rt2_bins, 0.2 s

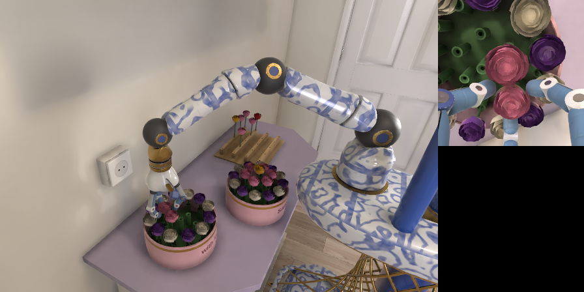R 533 366 140, 0 1 -100, 85 53 0, 40, tips 0 -28 146, 24 14 146, -24 14 146. Base. Camera 96 815 725, 43 -74 -52, -86 -51 3

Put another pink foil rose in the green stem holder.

0 128 127 140 128 128 128 178 128 127 128 129 128 128 128 129 128 128 128 128
